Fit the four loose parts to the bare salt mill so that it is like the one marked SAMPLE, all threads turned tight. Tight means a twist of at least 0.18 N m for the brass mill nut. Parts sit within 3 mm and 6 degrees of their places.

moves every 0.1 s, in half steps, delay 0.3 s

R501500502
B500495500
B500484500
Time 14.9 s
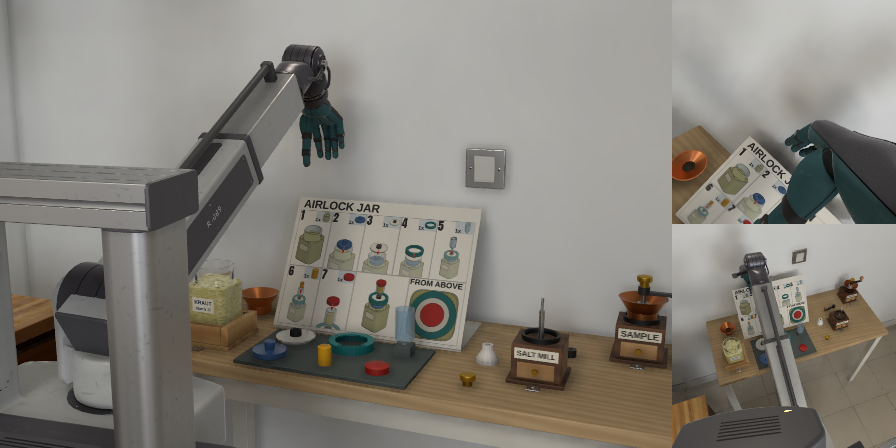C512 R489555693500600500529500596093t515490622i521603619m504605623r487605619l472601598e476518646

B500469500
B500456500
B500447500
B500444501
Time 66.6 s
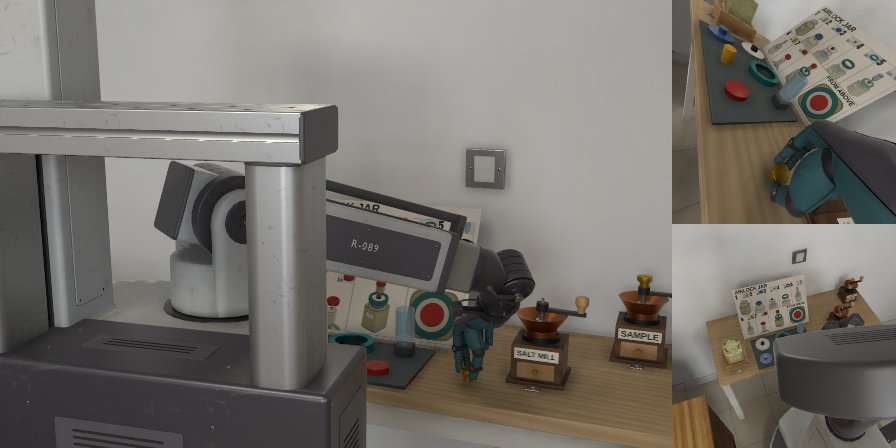C512 R560637604500600500472500596020t514530622i524565623m506566622r492529568l483530559e550580567

R560410516500510500500r500500497
R571416521500510500500i499492498r500500497
R579424522500512500500
R586436524501512502500
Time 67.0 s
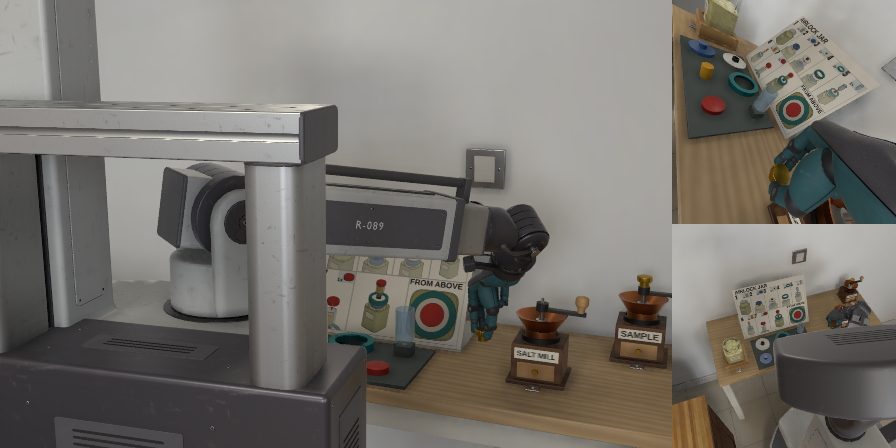C512 R569617606500600500479500598020t514529622i524564623m506565623r492528565l483531557e556564569

R587448526500510500500
R572472522500506500500
R552492514502504499500
R527502507
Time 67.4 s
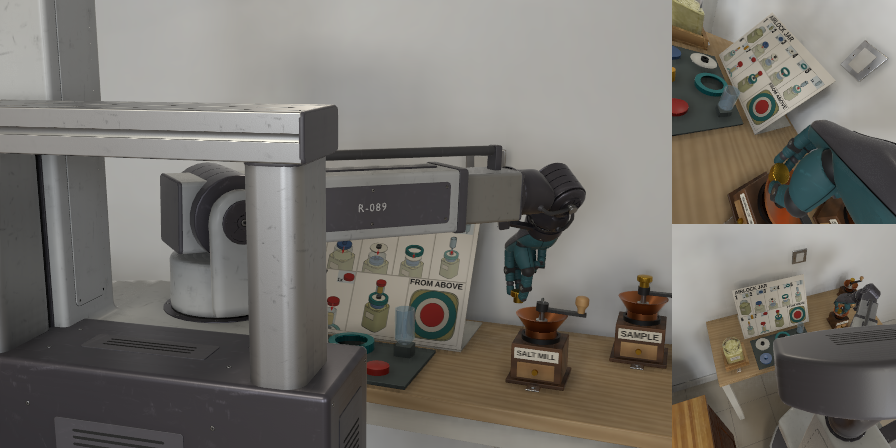C512 R587602611500600500486500599020t515530622i524564623m506565623r492528564l483531556e572552573

hold
hold
hold
hold
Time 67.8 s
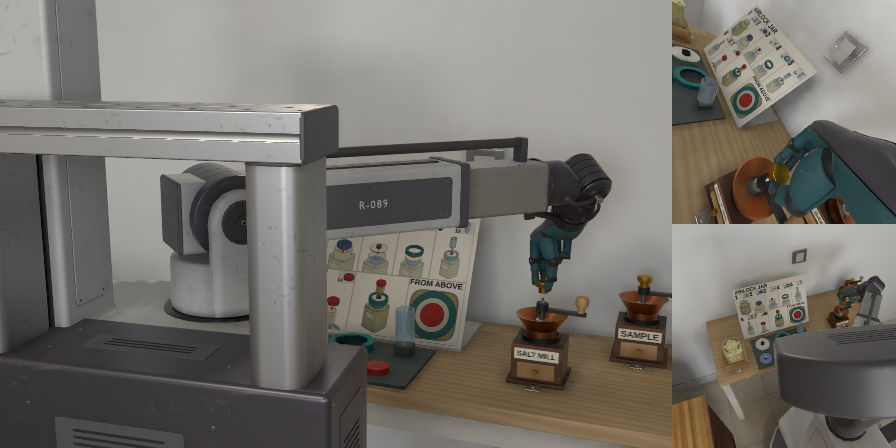C512 R594601613500600500488500599020t515530622i524564623m506565623r492528564l483531556e578552575

R500510503
R500520503
R500520503
R500514503
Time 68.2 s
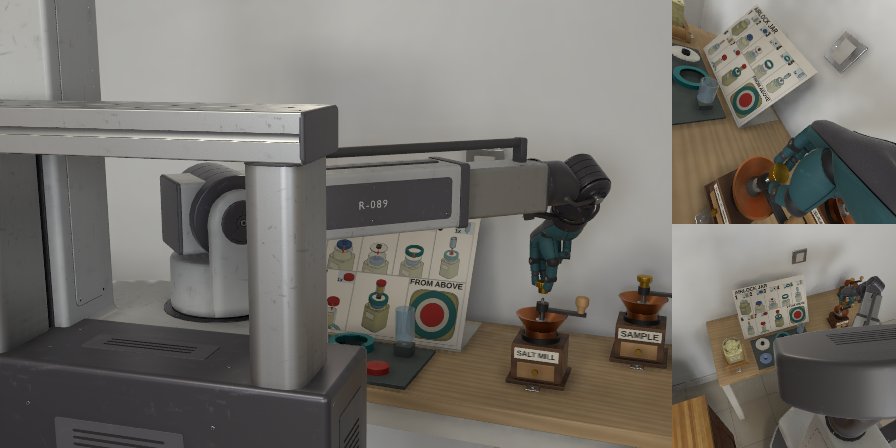C512 R594602613500600501488499599020t515530622i524564623m506565623r492528564l483531556e578552575

R500508503
hold
hold
R500502503498546501500
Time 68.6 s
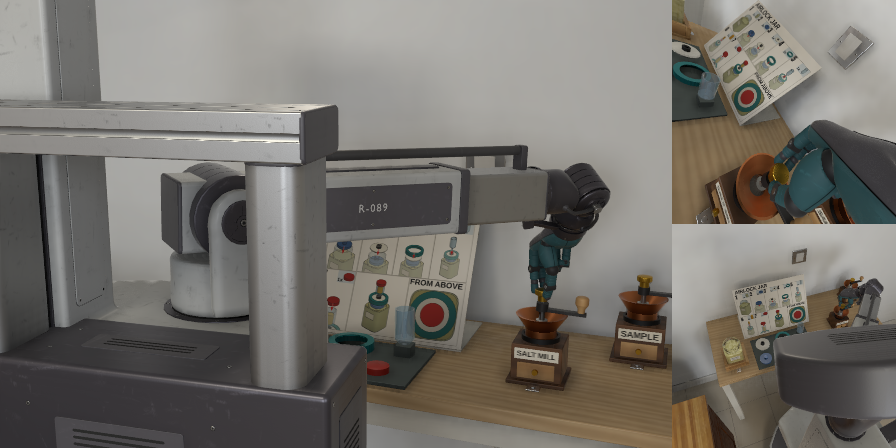C512 R594605613500600501488499599020t515530622i524564623m506565623r492528564l483531556e578555575

R500502503498594501500
R498502501499612498500
R498502501499612498500
R498502501499614498500
R500502503499612498500
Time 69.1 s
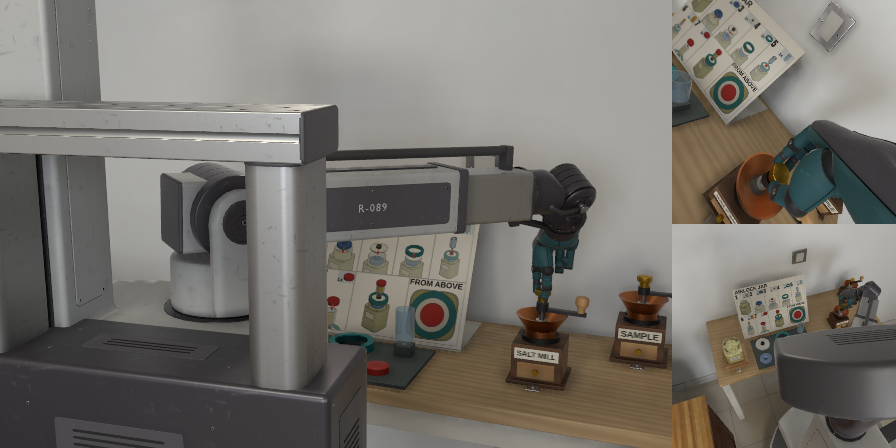C512 R594606613499600500531500595020t514530622i524564623m506565623r492528564l483531556e564555574

R500502503498612497500
R501502502498614497500
R501502502498614497500
R501502502497614500500
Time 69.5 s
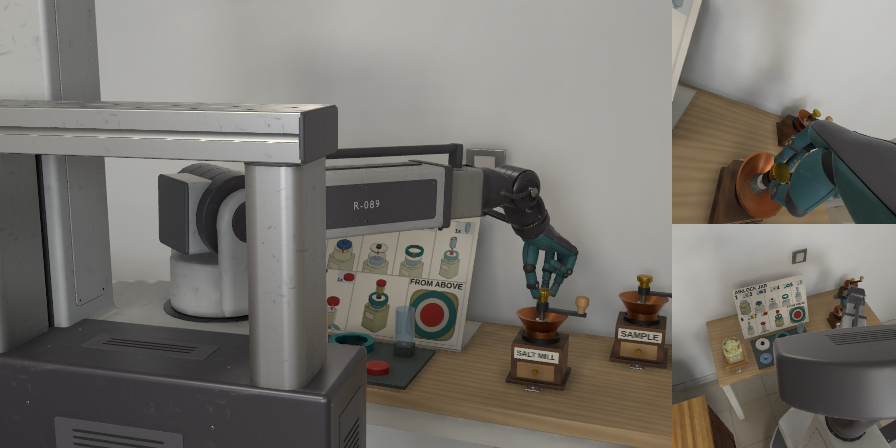C512 R593606613498600501591501542020t514530622i524565623m506565623r492528564l483531556e549555585

R501502502497614500500
R501502502497614500500
R503502500497614500500
R501502502497606502500t501511496i498493498m500495498
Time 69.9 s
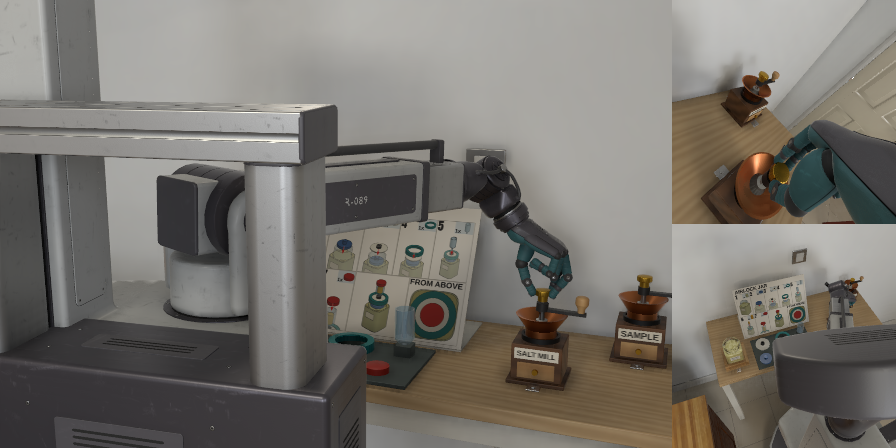C512 R593606613500600501592501461020t515530622i525565623m506565623r492528564l483531556e550555605

R501500502497566502500t500504499i499498500m500498500r500500499
R503500500497518502500t500499500i500501500m500501500r499500500
R500500500498460501500r499500500
R500502500500412500500t501500500i500501500m500501500r500500499
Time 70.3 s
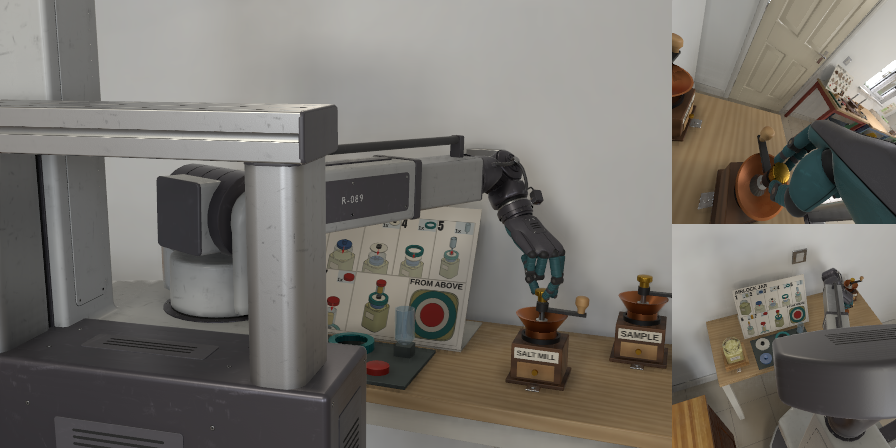C512 R594606613501600501538501408020t514530622i524565623m506565623r492528564l483531556e562555620

R500500500500392500500t501500500i500502500m500501500r501500500
R500500500500388500500t500498500i501506500m500503500
R500500500500386500500i500503500m500502500
R498500501502386499500
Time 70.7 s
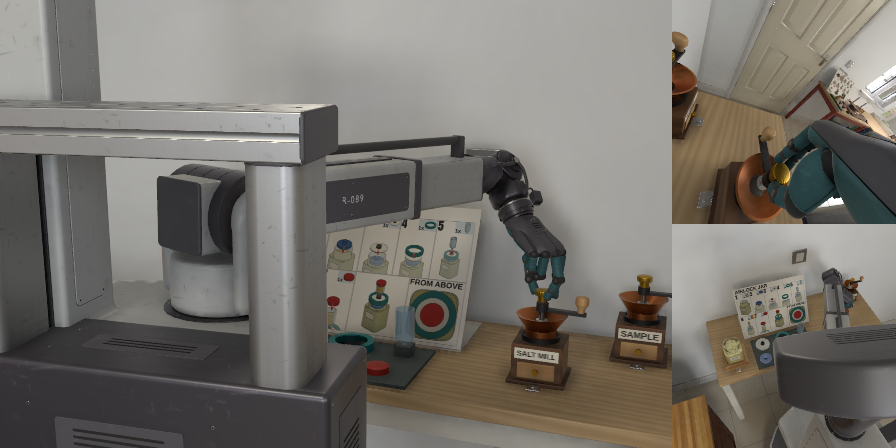C512 R594606613500600500570500428024t515528622i524566623m506567623r492528564l483531557e553555610

R500498500502386499500r499500503l500500503
R500498500503386500500r499499505l500500504
R502500499504386499500r499502508l499500509
R503500500504388499500r499501506l500499507
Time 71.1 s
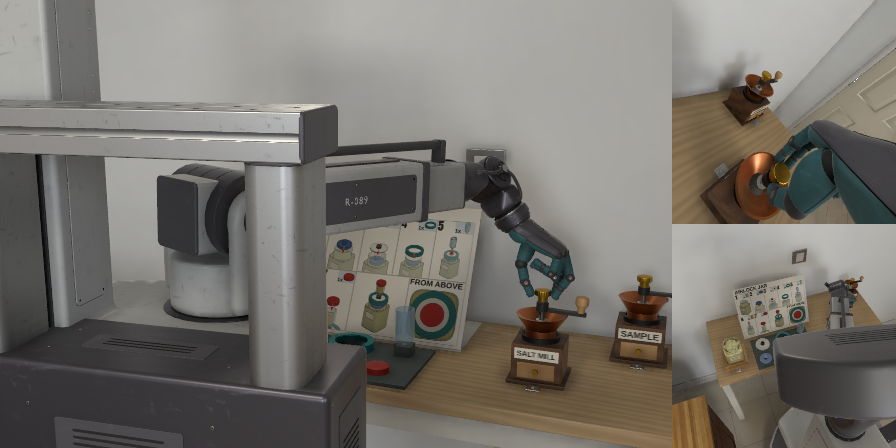C512 R593606613499600499600501504029t515526622i524570623m506569623r493528565l483531557e548555590

R503498500503388500500l500501507
R503498500503386500500t500502500i499495500m500498500r499502505l500502506
R501498502504386502500t500506500i499492499m500495500r500502504
R502498503504394502500i500491499m500495500
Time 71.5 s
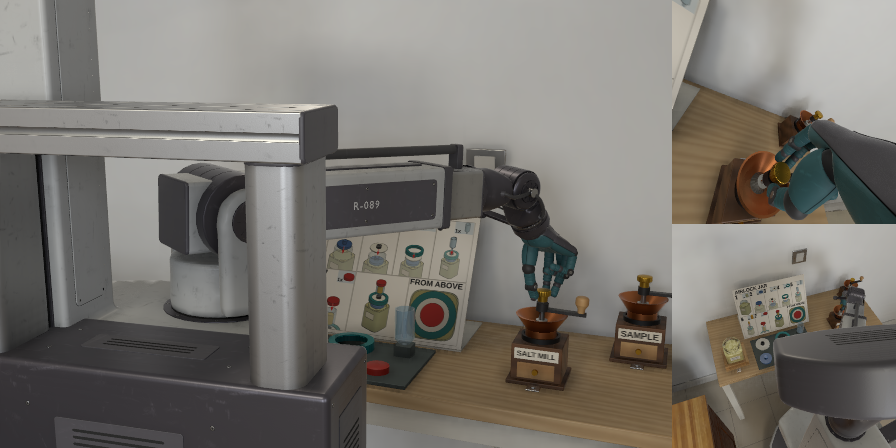C512 R593606613500600498565501576029t515526622i524570623m506569623r492529573l482530565e559555576

R504498502504434502500t500502500i500498500m500497500
R501500502501482502500t500506498i499497500m500498499r500500499
R500500500498542501500t500513495i498494499m500496498r500499496l501499497
R501500502498588501500t500517494i498491498m500494497
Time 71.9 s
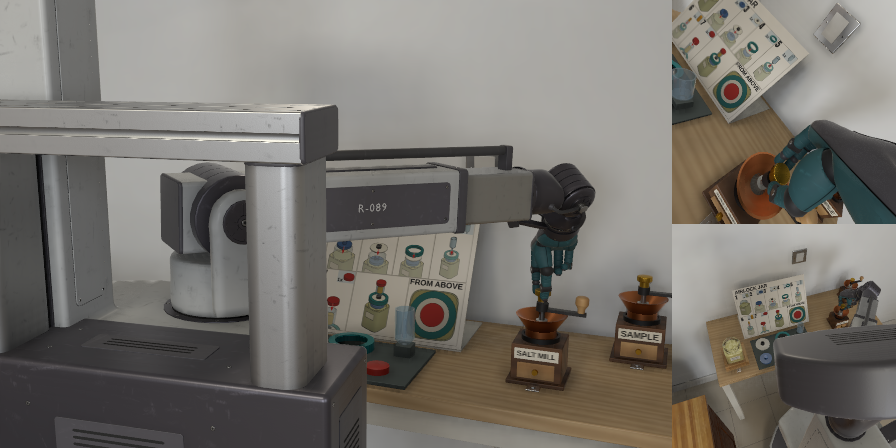C512 R594606613501600500493500600022t516528623i524564623m506565623r491531578l482532570e577555575

R500500503500608500500r500499496l502499496
R500500503500614500500t502515495i499491498r500499496l502500496
R501500502499614498500r500499496l502500496
R501500502498612497500r500499496l501499496
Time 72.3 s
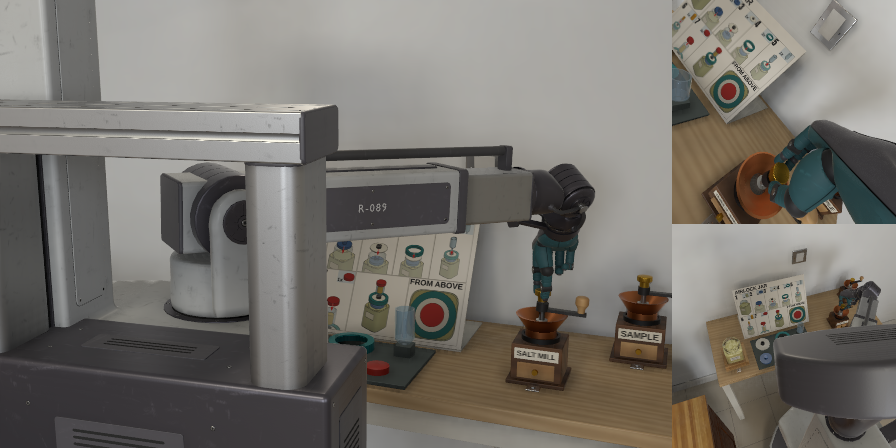C512 R594606613499600499531501595020t515530622i524564623m506565623r492530575l482531567e564555575

R500500503498612497500r500499496l500499496
R500500503498612497500
R501498502498612497500t503514495r500499496l500500497
R501498502498614497500r500499496
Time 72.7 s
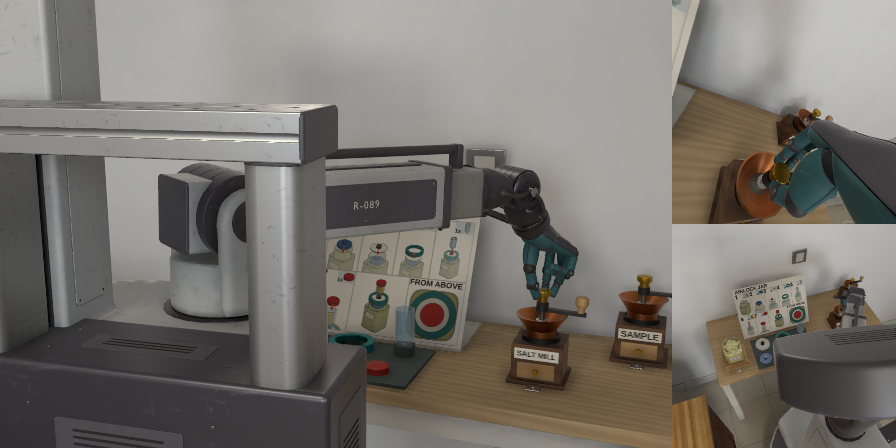C512 R594606613498600500591501541020t514530622i525564623m506565622r492529571l484531562e549555586

R501498502497614500500
R501498502497614500500i498491498r500500496l500501499
R501498502497612500500
R501498502497606500500t502511497i498493499m500496499r500500498
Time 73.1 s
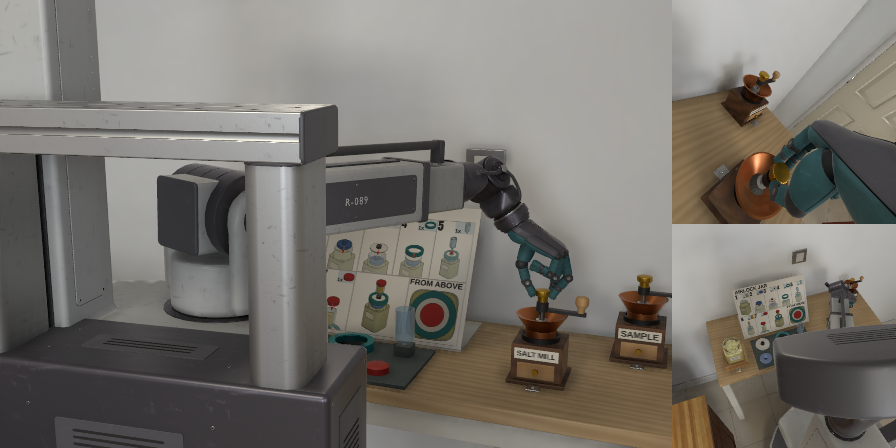C512 R594606613500600501592501460020t515530622i525564623m506565622r492528567l483530558e550555605

R501498502497568502500t501504499i499498500m500499500r500500501l500500501
R501498502497526502500t500499500i501500500m500501500
Ri500501500l500499501
Rt501500500i500501500m500501500
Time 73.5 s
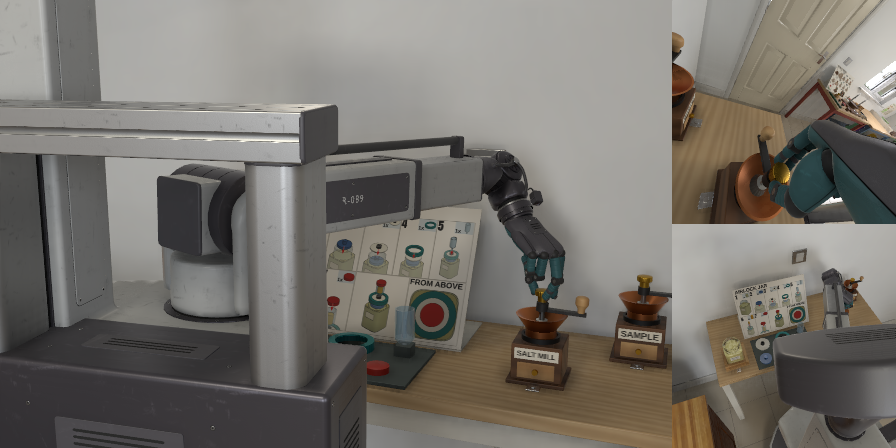C512 R594606613501600501538500408021t514529622i524564623m506565623r492528565l483531557e562555620

Rt501499500i500502500m500501500
Rt500498500i500503500m500502500
Ri500502500
Rt500499500i500503500r500500503l500500502
Rr500502505l500500506
Ri499501500r500501505l500500505
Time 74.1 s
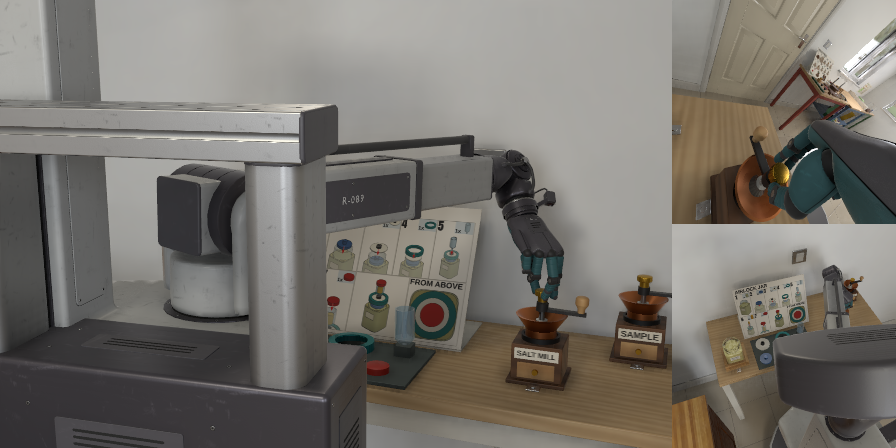C512 R594606613500600500534500406026t515526622i525568624m506568623r492528566l483530558e563555620

Rm500501500r500501504l500502509
Rr499500504
Rr499501503
Rr499501503
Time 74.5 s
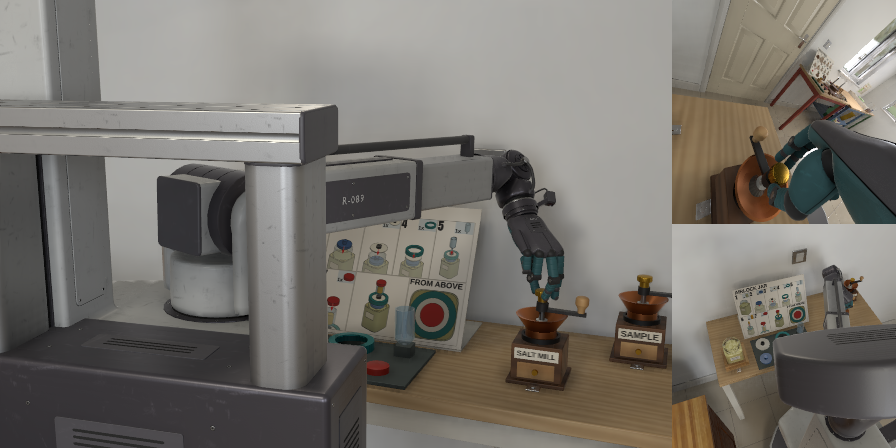C512 R594606613500600500534500406028t515526622i524570623m506568623r492529572l483530563e563555620

R500500500500492500500r500501502l500501502
R500500500500454500500r500501502l500501502
R501500502501412502500
R500500500500392500500
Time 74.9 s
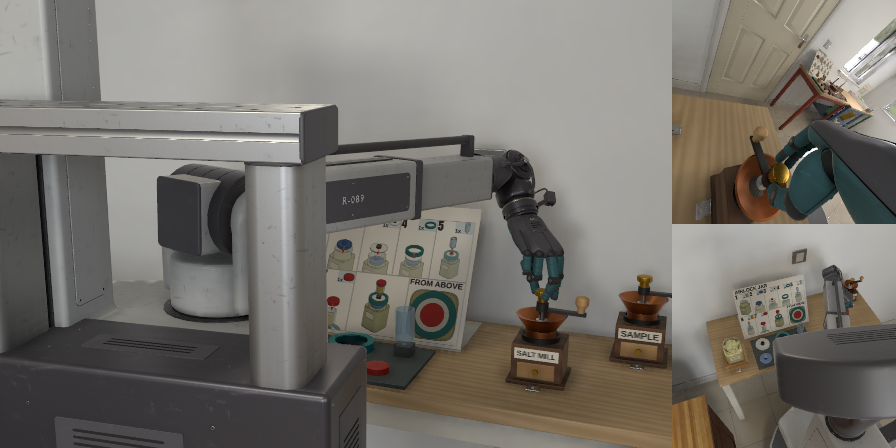C512 R594606613500600500534500406029t515526622i524569623m506569623r491530577l482532568e563555620

R500500500502388499500l500500501
R498500501502388499500
R498500501502386499500
R500500500502386499500
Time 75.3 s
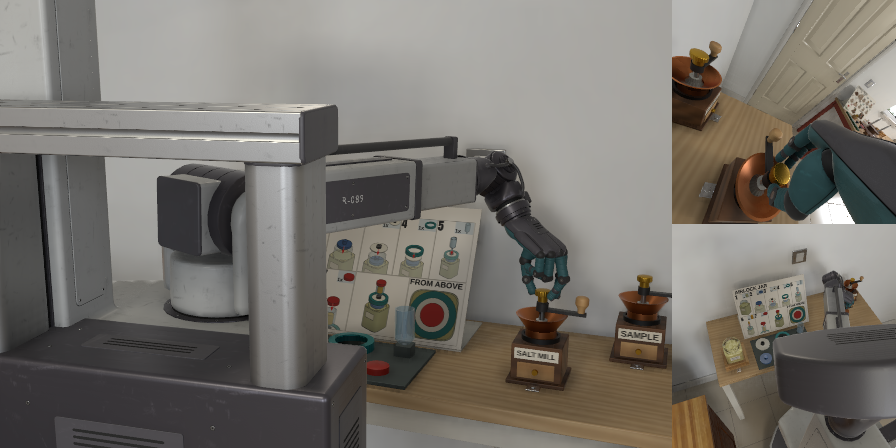C512 R594606613499600499583500444029t515526622i524569623m506569623r491531578l482533570e550555605

R500498500503388500500
R502498499503388500500
R502498499504388499500
R503500500504386499500
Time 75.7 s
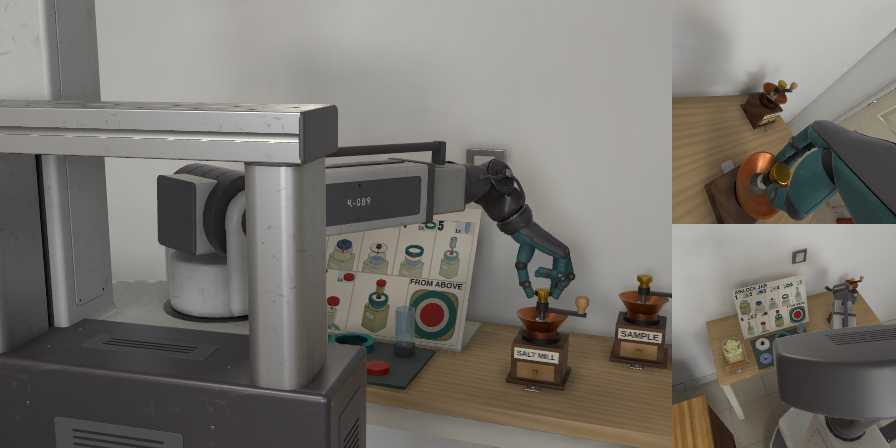C512 R593606613499600498597501525029t515526622i524569623m506569623r491531578l482532570e549555586

R504500502503388500500t500502500i500494499m500499500
R502498503503386500500t500505500i500491499m500495500
R501498502504394502500t500505500
R503498500502432503500t500501500i500501500m500495500
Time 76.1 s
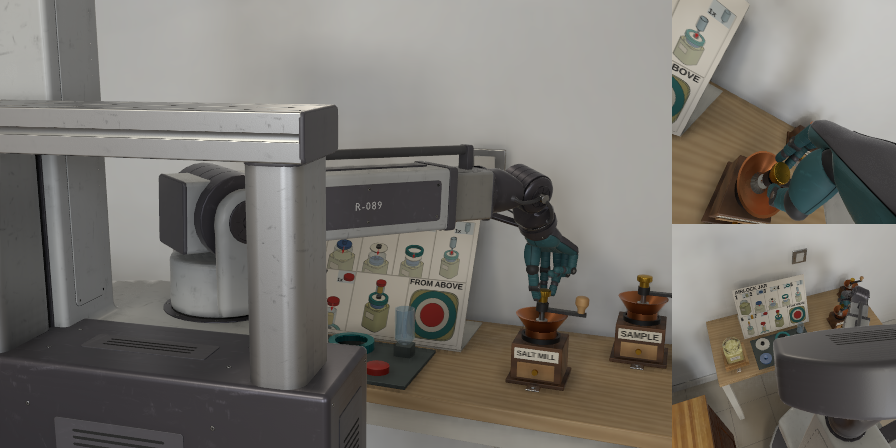C512 R593606613500600498547501588029t515526622i524569623m506569623r491531578l482532570e564555575

R503500500500482503500t500503499i499498500m500499500
R500500500500542503500t500510497i499495499m500498499r500499497l501500499
R498502501500588500500t501515495i499491498m500495497r500499496l502499496
R498500501500610500500t501512496i499492498m500495498r500499496
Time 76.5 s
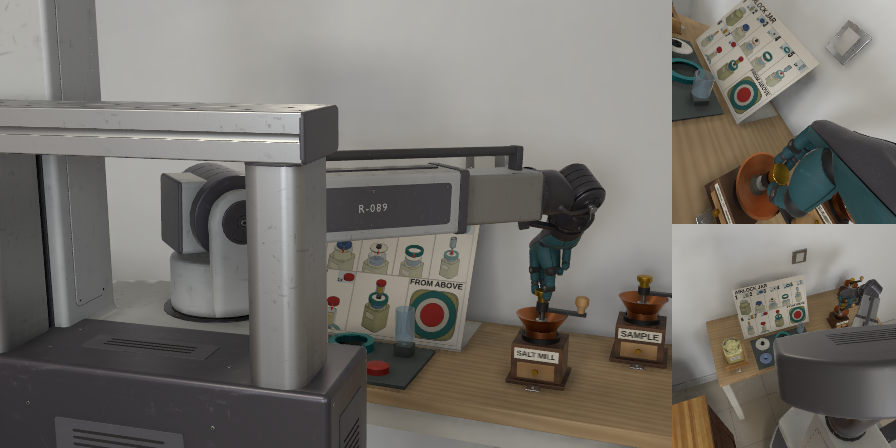C512 R594606613501600500489500599023t515527623i524565623m506565623r491531578l482532570e577555575

R500500503499614498500t503513496i498491498m500494498r500499496l502499496
R500500503499614498500t504513496r500499496l501499496
R500500503500612497500t504514496i498490498m500493498r500499496l501499496
R500500503499612498500r500499496l501499496
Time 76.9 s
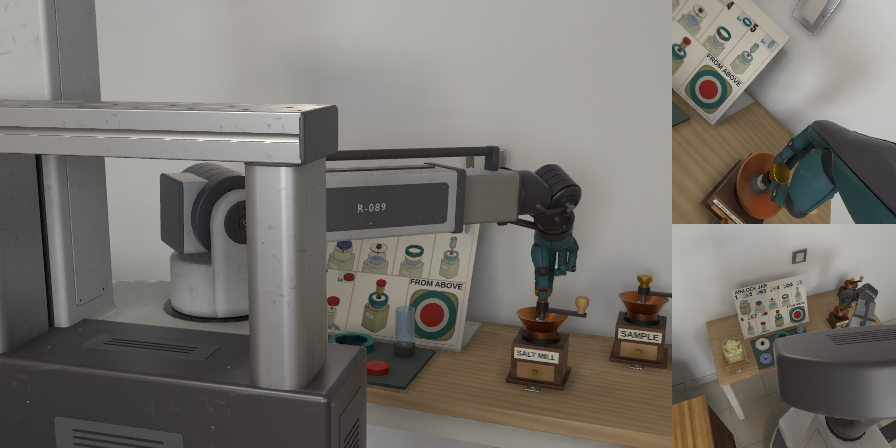C512 R594606613499600499550501586020t514530622i524565623m506565623r491530575l483531566e559555576

R500500503498614497500r500499496l501500496
R501500502498614497500r500499496
R501500502496614498500r500499496l500500498
R502498503497614500500r500500496l500500498
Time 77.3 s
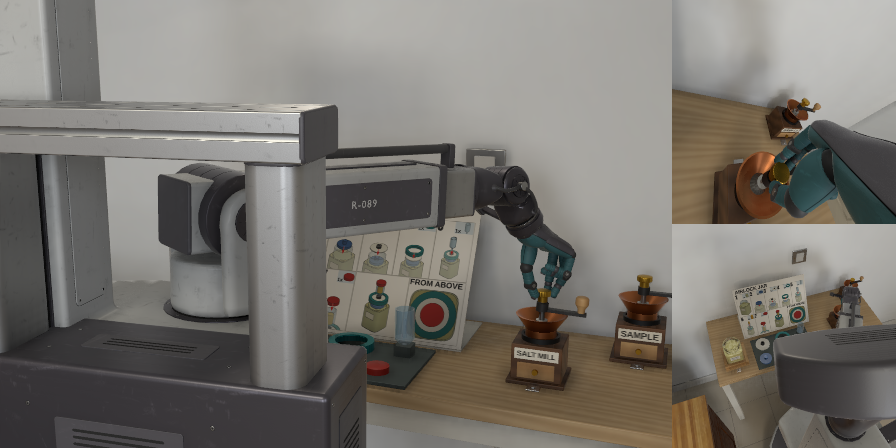C512 R594606613498600501598501522020t515530622i524565623m507565623r492529571l484530561e548555590

R502498503497614500500
R501500502497614500500
R500500503496606501500t502512496i499493498m499496498r500500498
R500498503497568502500t501504499i500498500m500499500r500500499
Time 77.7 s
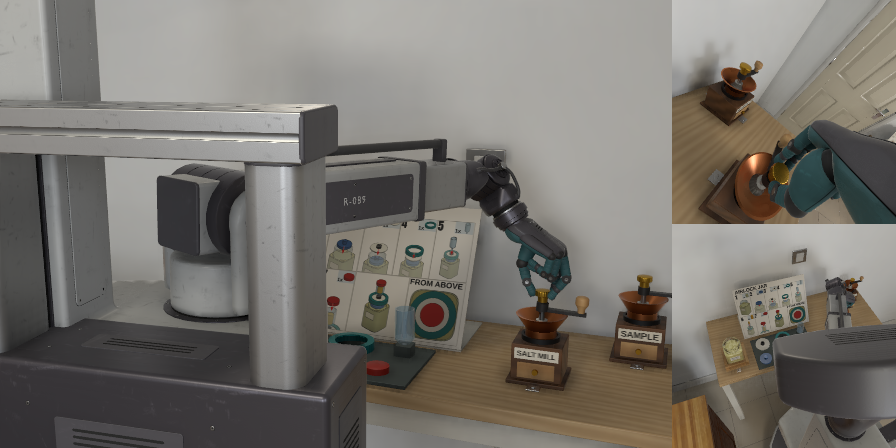C512 R594606613500600501582501442020t514529622i524564623m507564623r492528567l483530558e553555610

R501500502498526501500t500499500i499500500m501500500r500500501
Ri499500500m501500500
Rt501499500i500501500m500501500
Rt501499500i500501500
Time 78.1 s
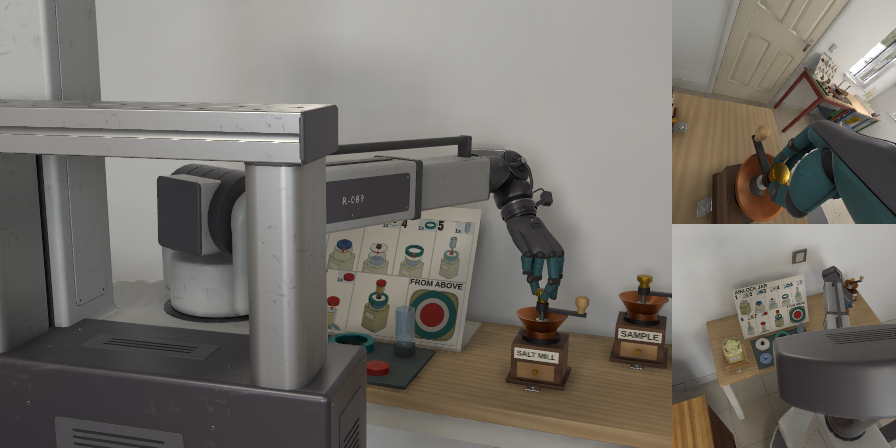C512 R594606613500600500534500406022t514529622i525565623m506565623r492528566l483530557e563555620

Rt501497500i500504500m500503500
Ri500503500
Ri500503500r500500502l500500502
Rt500501500r500502505l499501508
R498500501500492500500m499500500r500502506
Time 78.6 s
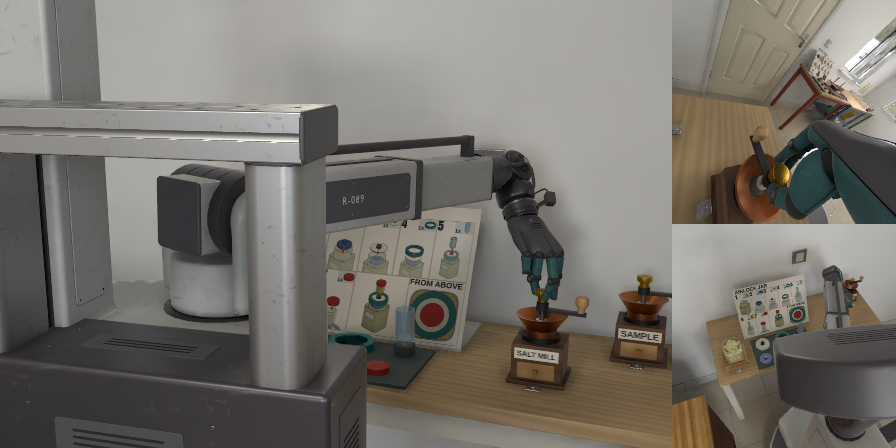C512 R594606613500600500534500406027t515525622i524568624m507568623r492528567l484530557e563556620

R498500501500454500500r499502506l499500505
R500500500500412500500r499500504l500500505
R500498500500392500500i500499500r499501504l500501506
R500498500500388500500r500501503
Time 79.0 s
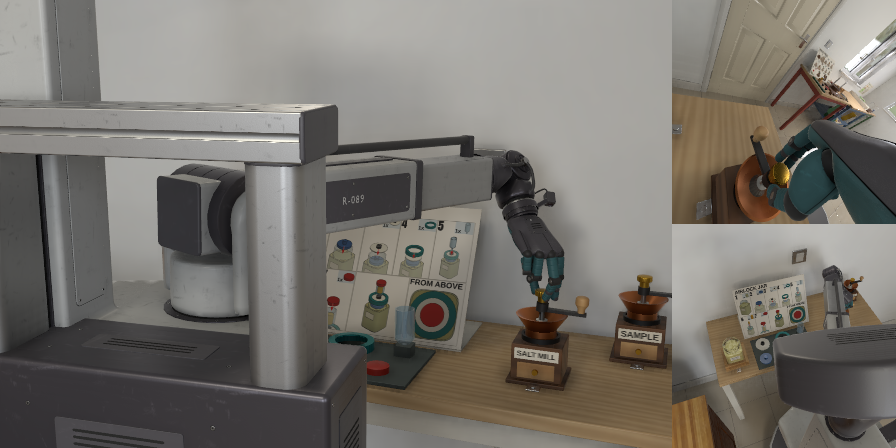C512 R594606613500600500539500408029t515525622i524570623m506569623r492530573l483531564e560556618

R500500500502386499500l500501502
R498500501502386499500l500501502
R500500500502386499500
R500500500502388499500
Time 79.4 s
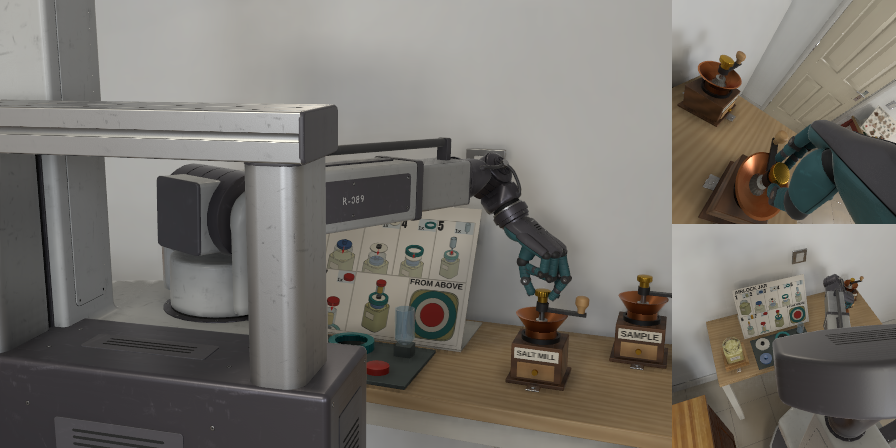C512 R594606613499600499593501463028t515526622i524569623m506569623r491531578l482532569e548555600

R502498499503388500500
R503498500503388500500
R503498500504386499500
R503498500504386502500t500503500i500495500m500498500
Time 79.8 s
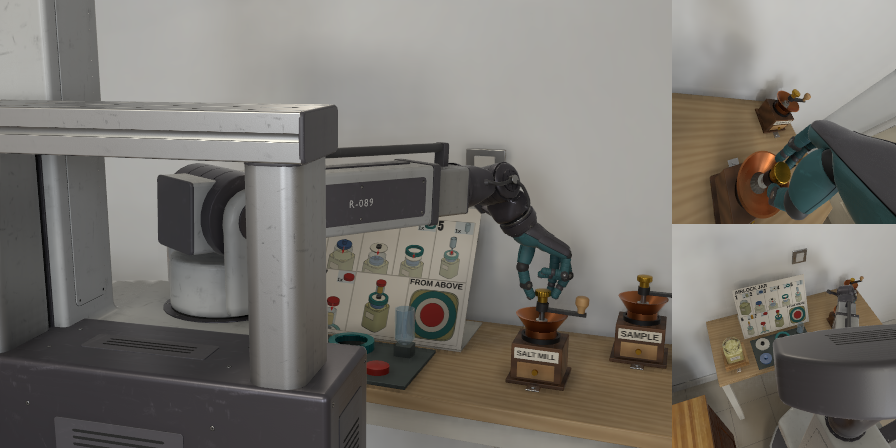C512 R593606613499600498590501544028t515526622i524569623m506569623r491532579l482532570e551555582

R501498502504386502500t500506500i500492499m500494500
R502500503504394502500i500492499
R501500502504434502500t500501500i500498500m500499500
R501500502501474502500t501508497i499497499m500498498r500499498l501500500
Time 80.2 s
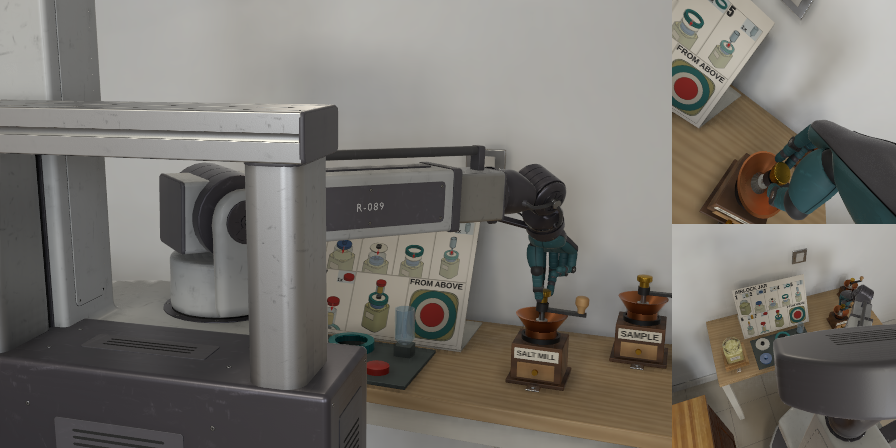C512 R593606613500600498528501596025t515527622i524566623m506568623r491532579l482532570e569555574

Rt501514495i498494499m500496498r500499496l501499497
R501500502t501517494i498491498m500493497l501499496
R501498502500508500500r500499496l502499496
R501500502498548501500m500493498r500499496l502500496
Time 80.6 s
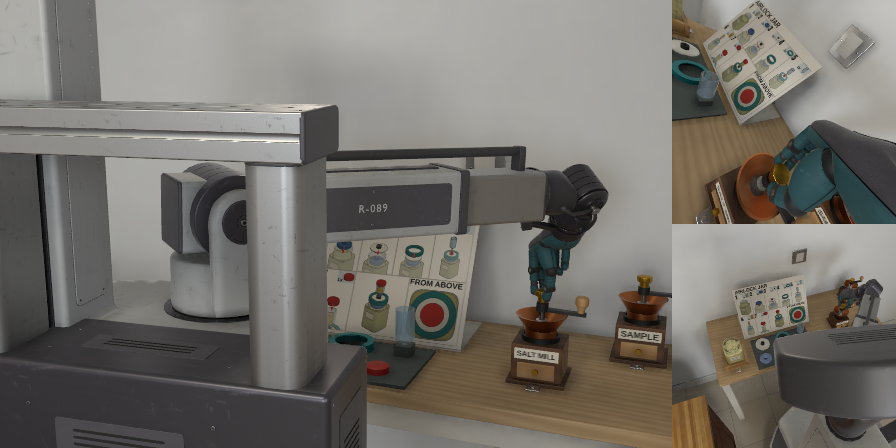C512 R594606613501600500488500599022t516528622i524564623m506566623r491531578l482532570e578555575

R500500503498588501500t500516495i499491498r500499496l502500496
R498500501500608500500r500499496l501499496
R500500500499614498500r500499496l500499496
R501500502499612498500
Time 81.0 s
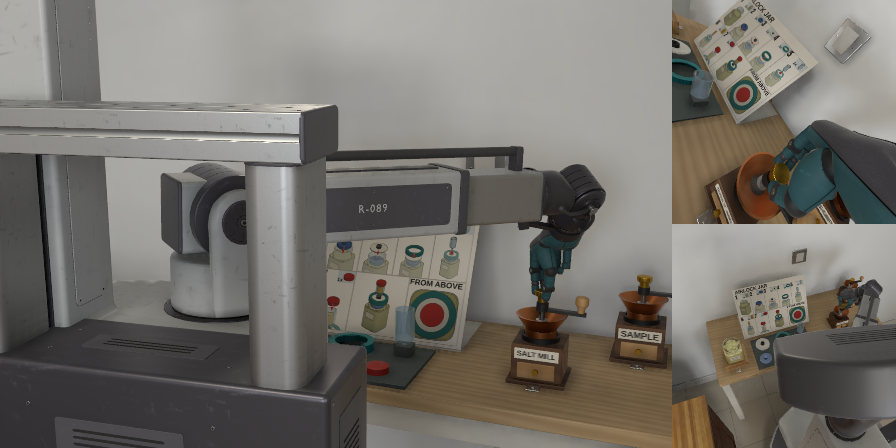C512 R594606613499600499511501599020t515529622i524564623m506565623r492530574l484531564e569555574

R501500502498612497500t503515495m500492497r500499496l500500498
R501500502498612497500r500499496l500501498
R501500502498612497500
R500500500496614498500r500500496l500501499
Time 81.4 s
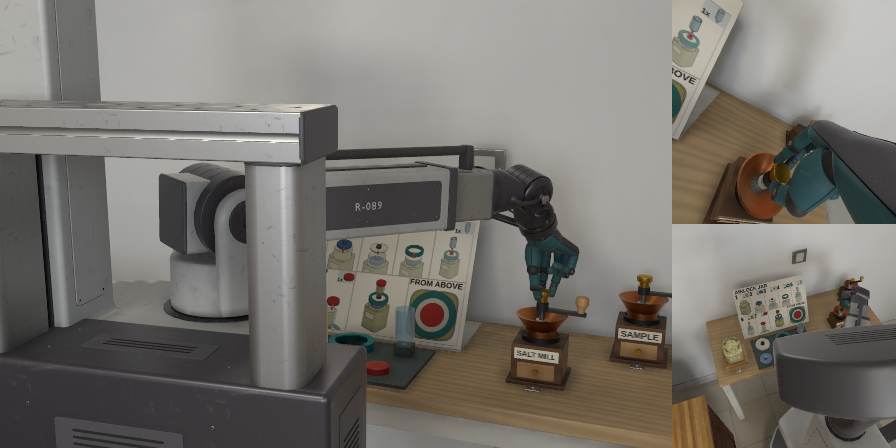C512 R593606613498600500581501559020t514530622i525564623m506566623r492529570l484530560e552555581

R500500500497614500500
R501500502497614500500
R501498502497612500500
R500498500496612501500i497490498r500501497
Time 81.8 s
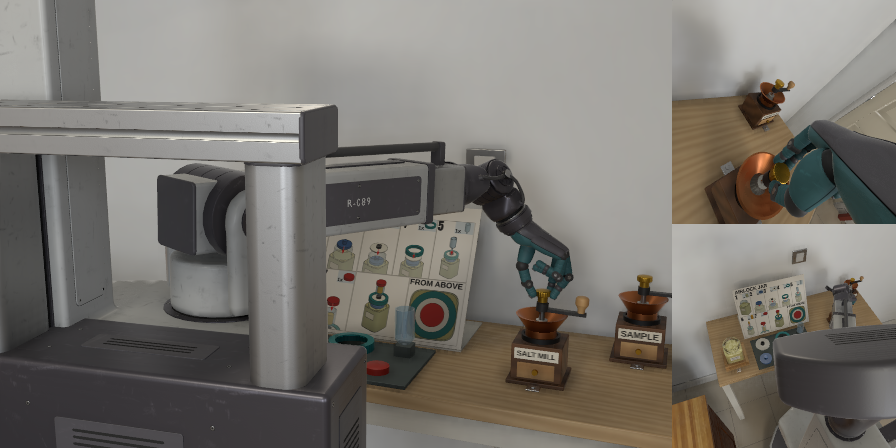C512 R593606613499600501598501480020t515530622i525564623m506565623r492528566l483531557e548555600

R500498500497606502500t502512496i498493498m500494498r500500498
R500500500497566502500t500504499i499497500m500498500r500500499
R500500500498524501500t499500500i501500500m500501500r500500501
Rt501500500i501501500
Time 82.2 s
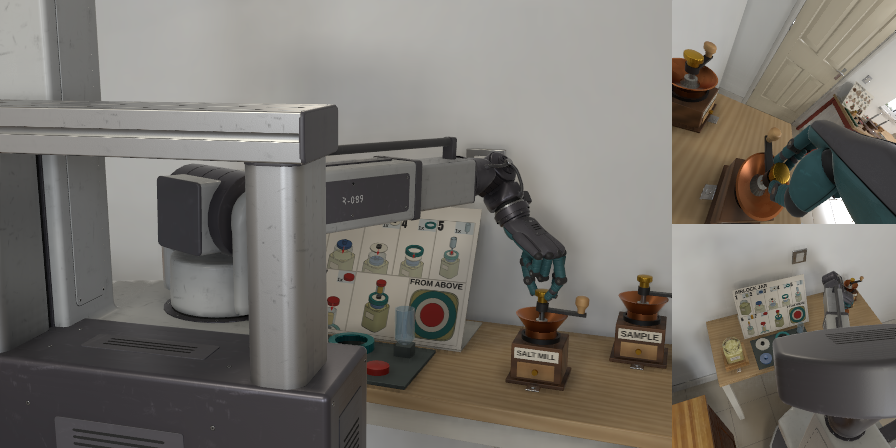C512 R594606613501600501551500414020t515530622i524564623m506565623r492529565l483531557e560555618

Rt501500500i500502500m500501500
Ri500502500m500502500
Rt500498499i500506500m500504500
Rt500497500i500503500m500503500
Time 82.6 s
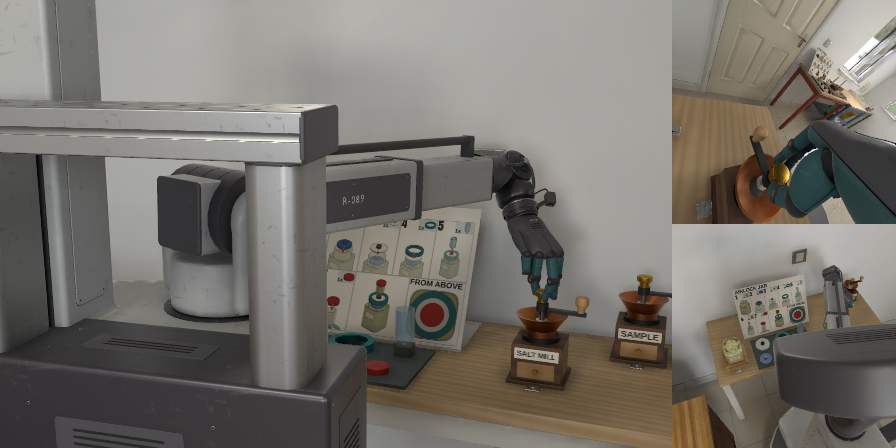C512 R594606613500600500533500406024t515527623i525565623m506566623r492529566l483531557e563556620

Rt500497500m500501500
Rt500499500i499500500r500500503l500500503
R500500503500492500500t500501500r500500505l500500504
R501500502500454500500r499502509l499500509
R500500500500412500500l500500505
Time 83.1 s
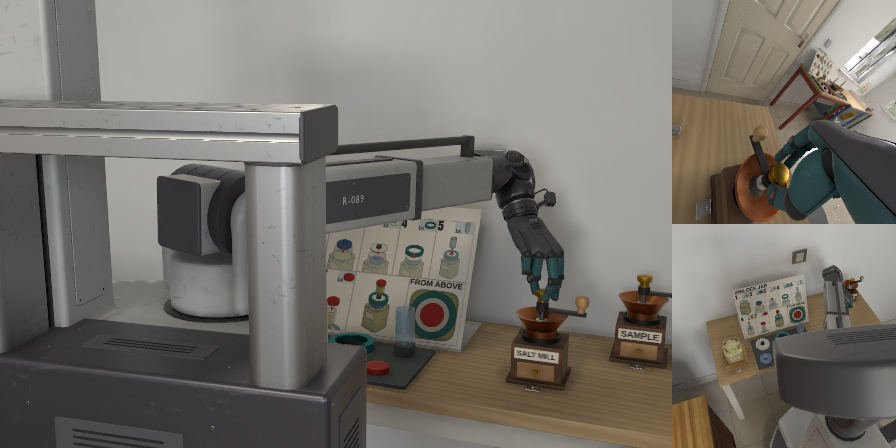C512 R594606613500600500533500406030t515525622i525569623m506569623r492529566l483531557e563556620

R499500498500390500500r499502506l499501507
R498500501500386500500l500501506
R498500501502388499500r500501502l500501505
R498500501502388499500
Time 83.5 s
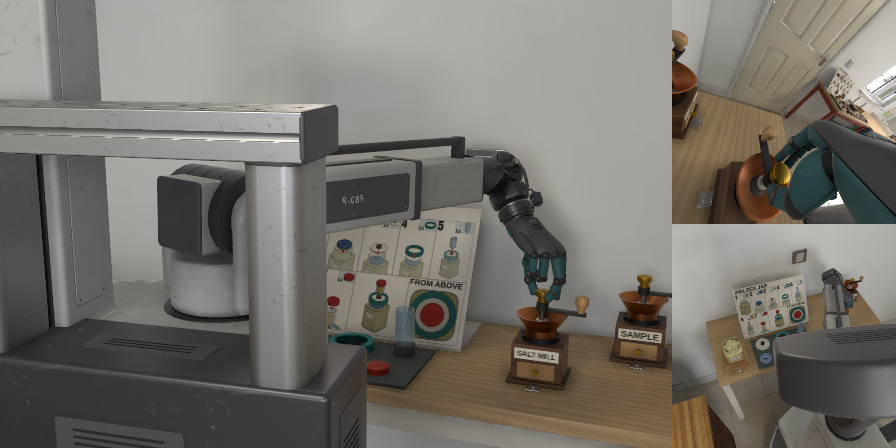C512 R594606613499600500570500429029t515526622i524569623m506569623r491530575l482531565e553556610

R500498500502388499500
R502498499503386500500
R502498499503386500500
R503498500504388499500
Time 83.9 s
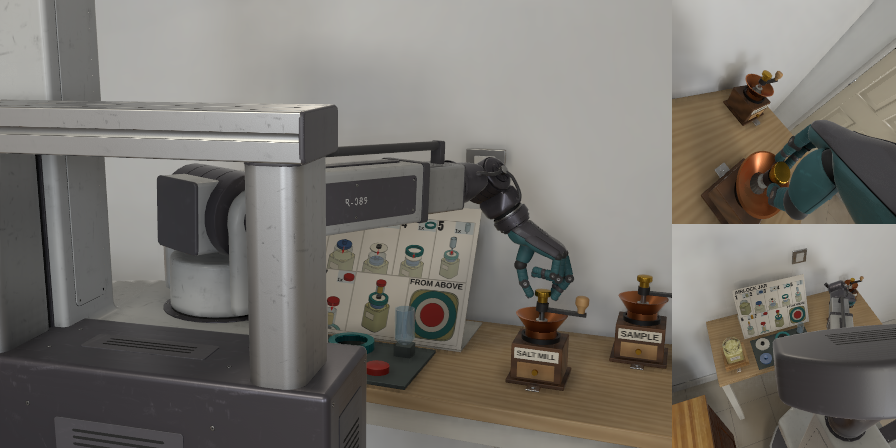C512 R593606613499600499600501504028t515526622i524569623m506569623r491532578l482532570e548555590

R503498500504388499500
R503498500503386500500t500502500i499495500m500498500
R502500503504386502500t500506500i499492499m500494500
R502500503504394502500i500492499
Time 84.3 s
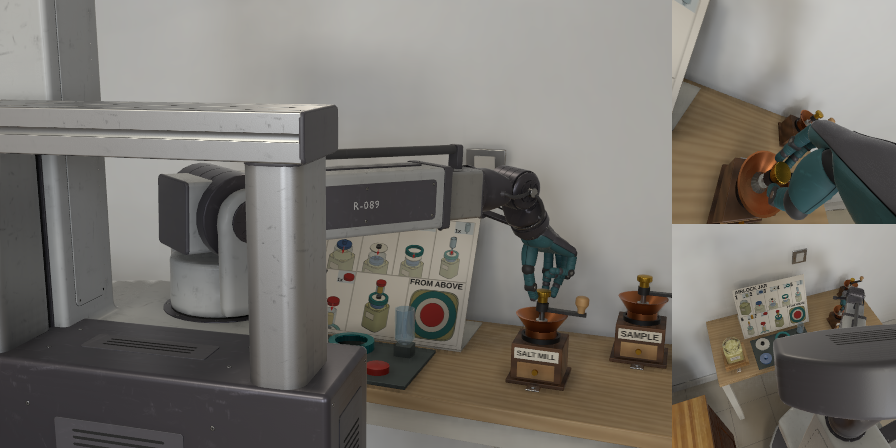C512 R593606613500600498565501576028t515526622i524569623m506569623r491532578l482532570e559555576

R503498500501434502500t500501500i500498500m500497500
R501498502501482502500t500507498i499497500m500498499
R500500500501542502500t500513496i499494499m500495498r500499496l501500497
R500500500500588503500t501517494i499491498m500493497l501499496
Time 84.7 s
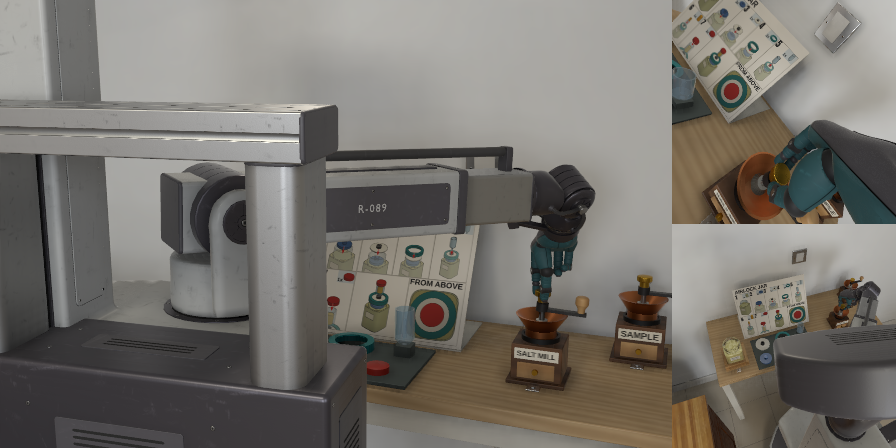C512 R594606613501600500493500600022t516528623i524564623m506565624r491532578l482532570e577555575

R498500501500608500500r500499496l502499496
R500500503499612498500i498491498m499493497r500499496l502499496
R500500503499614498500r500499496l501500496
R500500503499614498500t503514495r500499496l501499496
